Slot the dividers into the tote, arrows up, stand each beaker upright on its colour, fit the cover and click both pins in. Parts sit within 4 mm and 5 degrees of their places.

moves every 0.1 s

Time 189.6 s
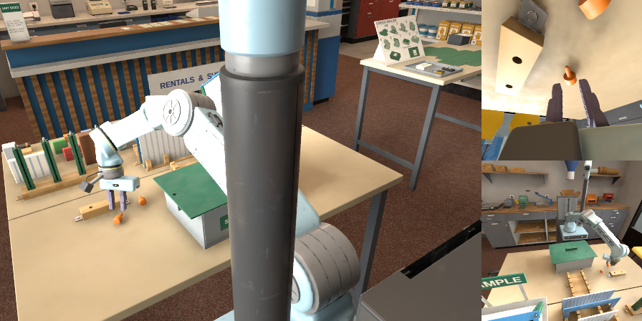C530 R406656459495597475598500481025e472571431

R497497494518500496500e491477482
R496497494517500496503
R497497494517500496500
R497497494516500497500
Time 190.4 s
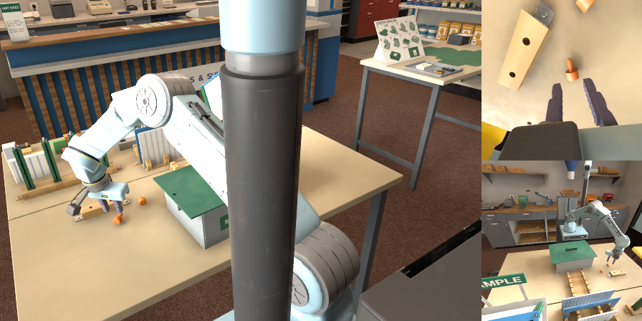C530 R404654454503599517598500482031e464559416

hold
hold
R502502499500497500500
R503506498500495500500
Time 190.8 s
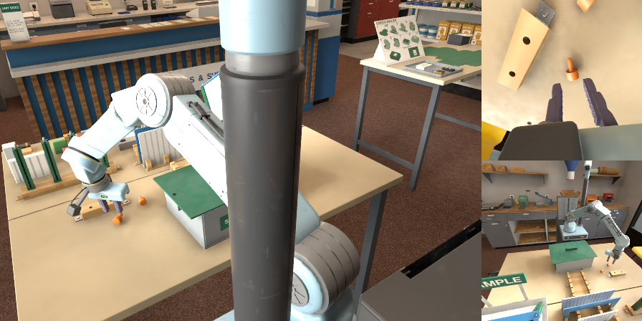C530 R404654454503599517599500483031e464558416

R503510498500496500500
R502513499
R501514500
R500515500
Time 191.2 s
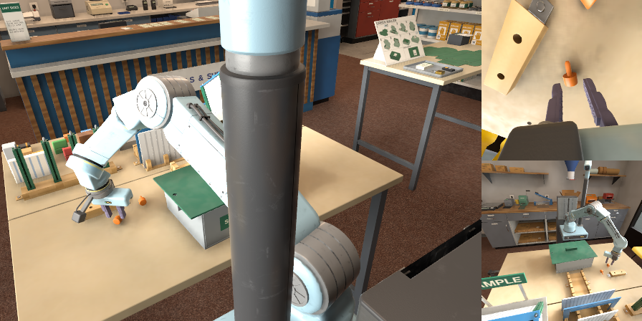C530 R405658454502599517599500487031e464560417

R501514499
R502511500
R502505500
hold
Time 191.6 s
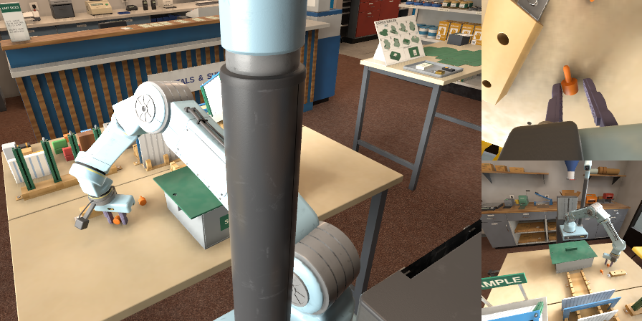C530 R405664453502599517599500487031e463563418

hold
R500500500500500500469
hold
hold
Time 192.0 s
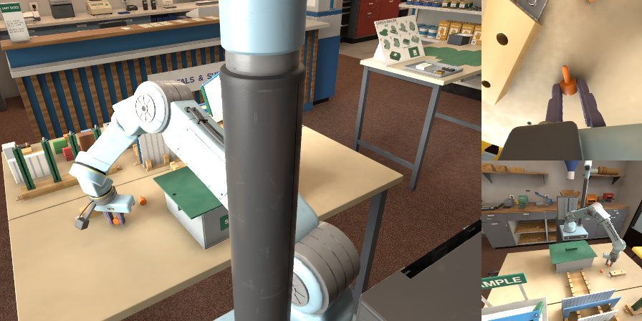C530 R405664453502599517599500487021e463563418

hold
hold
hold
hold
hold
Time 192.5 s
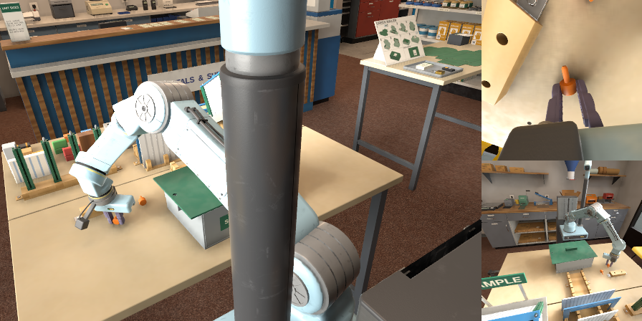C530 R405664453502599517599500487021e463563418

R500492500
R501481500
R504467500498502500500
R507456501495504501500
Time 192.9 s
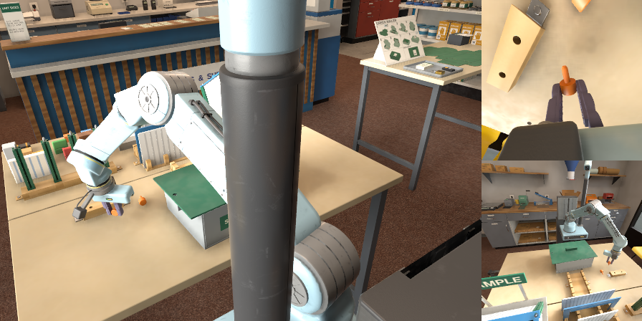C530 R406653454502599515599500485021e465558417

R513452503490507503500
R518453504487510504500e534479511
R519455505485512505500
R519454504485512505500
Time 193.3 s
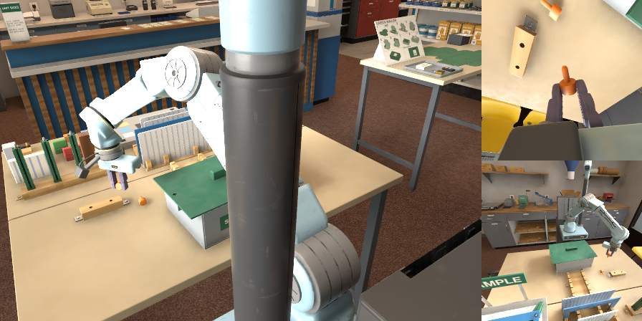C530 R414632455497600496595502469021e478548420

R520456504485512505500
R522459505485512506500
R529469509486511507500
R535481511487511507500
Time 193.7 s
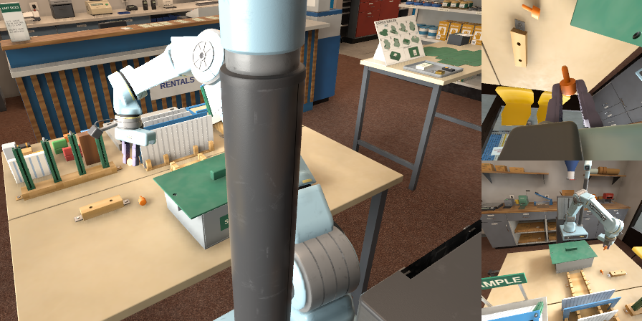C530 R423617458487597478589502455021e492542423

R541491513487512509500e544495513
R544497514488512510500e547497514
R546499516488511510500e546500513
R545498515488511509500e544502511
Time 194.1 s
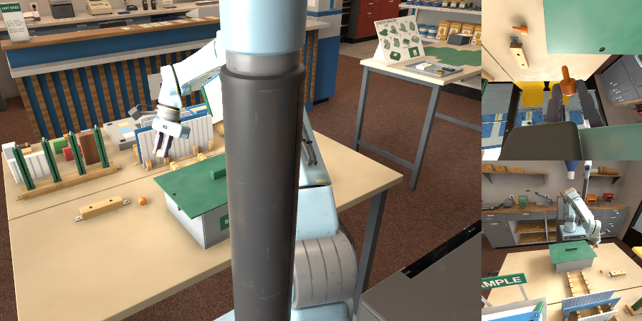C530 R444615465467587463578503438021e511540429

R546499516488511509500
R546499516488512510500
R546499516488512511500
R545498516489511511500
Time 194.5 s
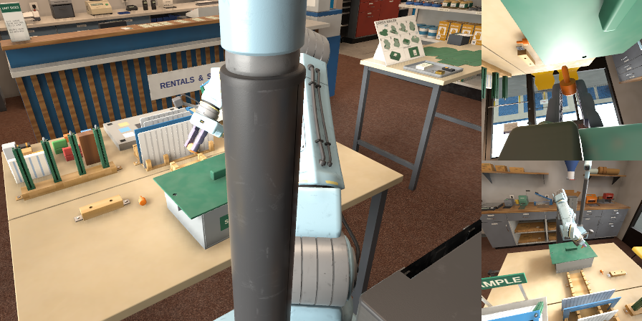C530 R465614473448573456565501424021e530542433

R545498517491511512500
R546498518492511513500
R546498518493511513500e545516502
R545498518493512514500
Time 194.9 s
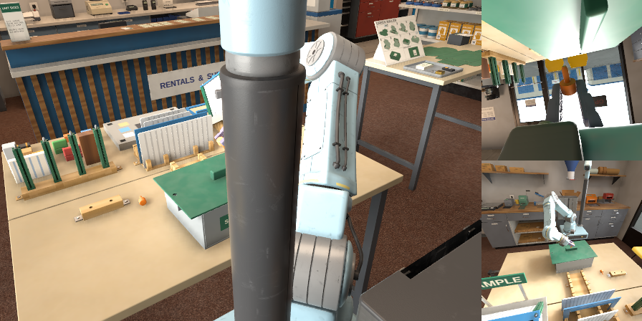C530 R485613481428556459551503414021e549548435

R545497517493512514500
R545497518493511514500
R545499518493511513500
R545503518493512513500
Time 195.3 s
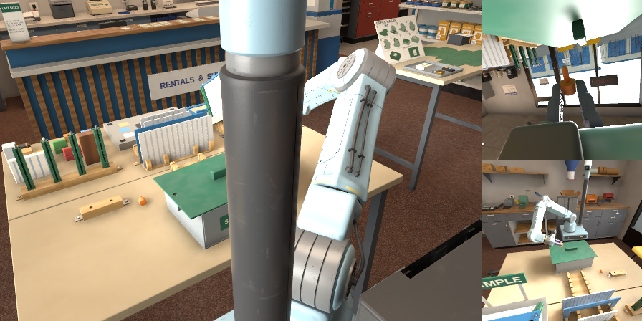C530 R505612489412535468534501406021e565556435

R541513516495511513500
R535524515496510513500e532537503
R523525510497507509500e524533503
R513519505498504505500e513522503
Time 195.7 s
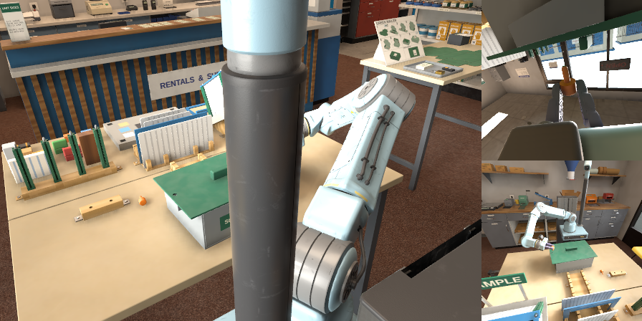C530 R518620495404519478523500403021e578570436

R504510502500502502500
hold
hold
hold
R501501500499500500500
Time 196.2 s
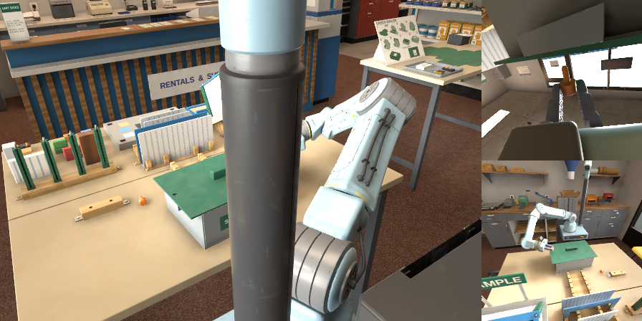C530 R519623495404518480521501402021e580573436

R502502501
R503503501
R503504501
R503506501499500500500
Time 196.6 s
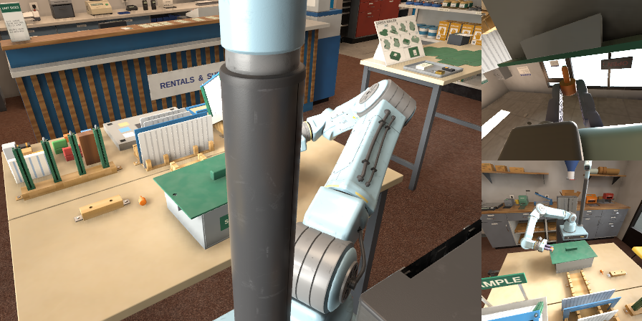C530 R520624496404517480521500402021e580574436

R501507501
R500508500
R500508500
R500508500
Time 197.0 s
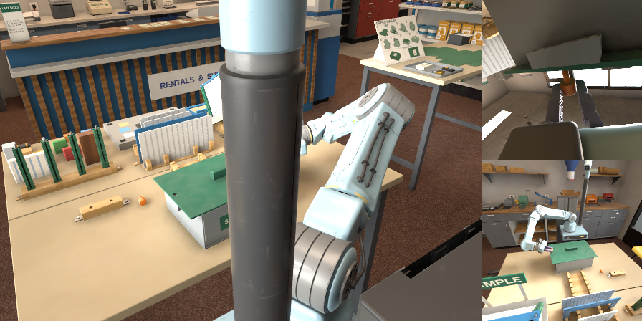C530 R520627496404517479521499402021e580576437

R500508500
R500506500
R500505500
R500505500
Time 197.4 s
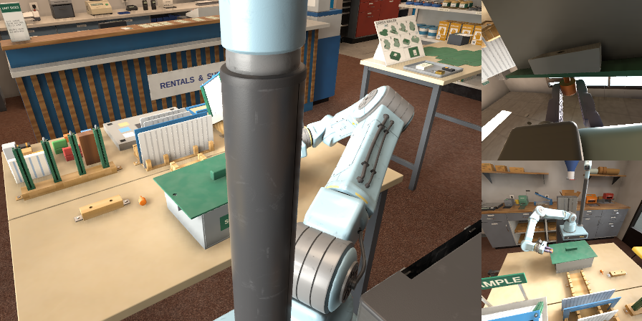C530 R520629496404517479521499402021e580578438

hold
hold
hold
R499502501
R499504501
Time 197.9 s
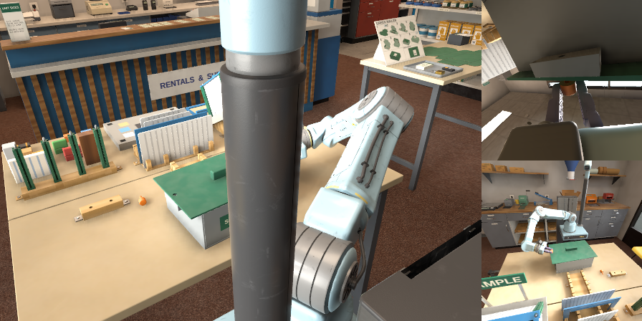C530 R520630496404517479521499402021e580578438

R500507501
R500509501
R499512501
R499514501
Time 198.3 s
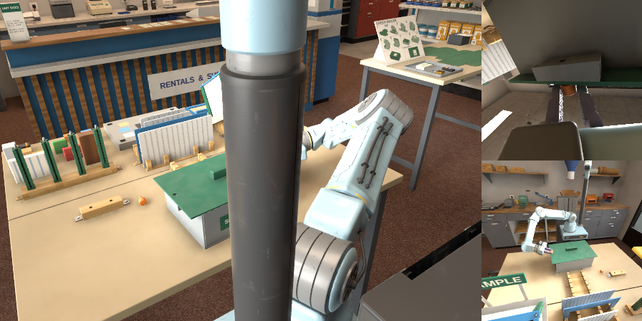C530 R520632496404516479521498402021e580580439

R499514501
R500511501
hold
hold
R499508501
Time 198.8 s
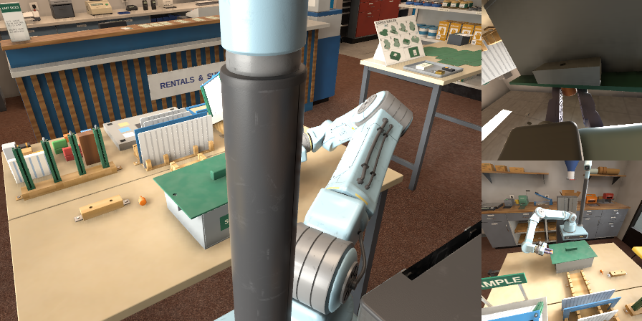C530 R520632496403515479521499402021e580581439

R499505501
R500502501
R500500501
R500499501
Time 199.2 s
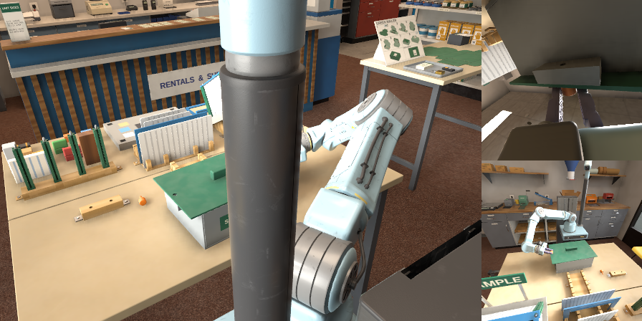C530 R520632496404517479521499402021e580580438

hold
hold
R500499501500500500512
hold
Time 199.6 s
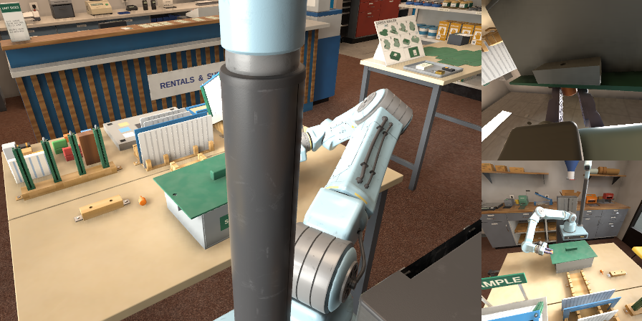C530 R520632496404517479521499402024e580580438

hold
hold
hold
hold
R501494501
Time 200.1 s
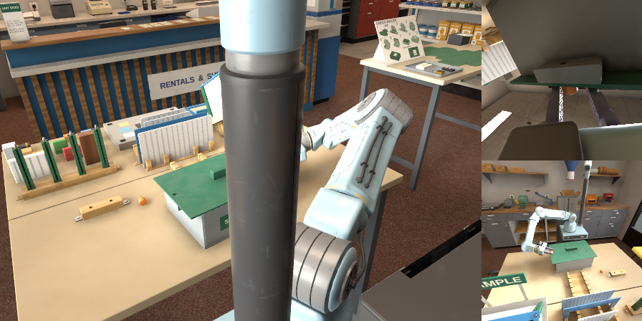C530 R520632496404517479521499402033e580580438

R502486502
R504480502501499499500
R504478501501497497500
R498480498502493494500
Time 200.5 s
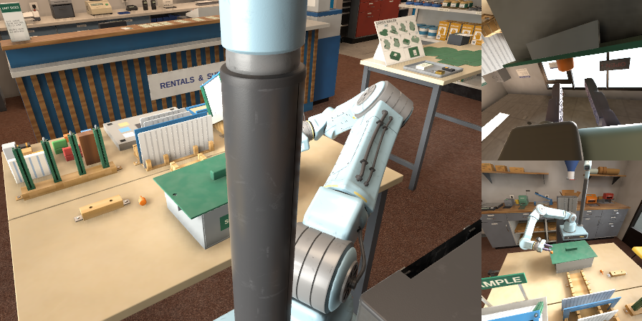C530 R522623496405520476524499403033e579575437

R489484495503488491500
R478493492505486490500
R471502491506486490500
R469506491506486489500
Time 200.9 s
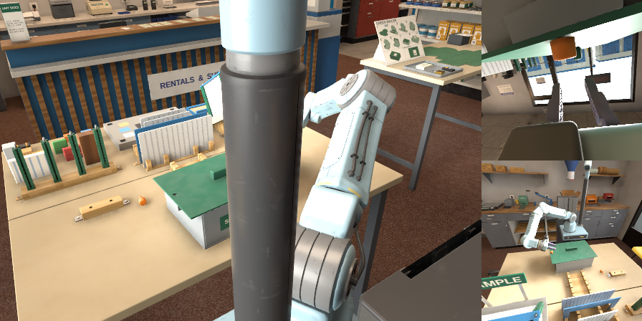C530 R513621493414534462541502409033e570569440

R469505491507487489500e475491508
R469504491507487490500
R469505491506486490500
R469505492506486489500
